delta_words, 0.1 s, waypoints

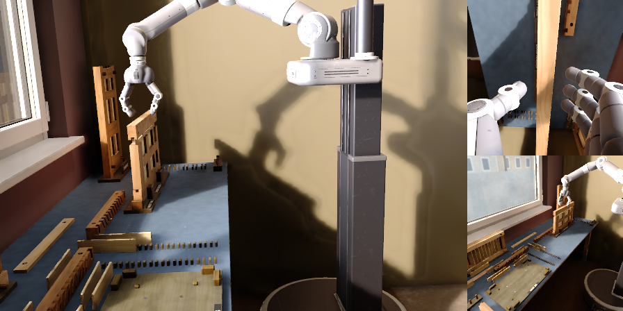R -367 190 1816, 0 100 1, -100 0 -2, 59, tips 0 -42 176, 30 40 178, 0 40 178, -30 40 178. Base. Camera 529, -1 21 98, 100 4 0

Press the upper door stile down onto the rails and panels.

R down 53 tipaway 0 open 1t500499500i500500500m500501500r500501500 B500500500
